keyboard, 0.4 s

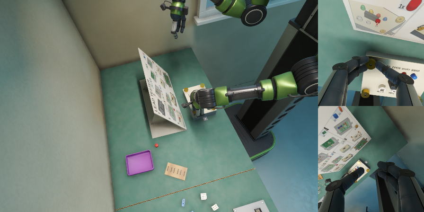R 40 578 771, 0 100 0, 42 0 91, 29, tips 0 -24 145, 12 23 146, -12 23 147. L 119 861 480, 0 100 -1, -32 1 95, 14, tips 0 18 144, 12 -13 146, -12 -14 146. Base. Camera 926, -8 85 52, 100 9 0

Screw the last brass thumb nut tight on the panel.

R> x1 L> a1 e50 x14
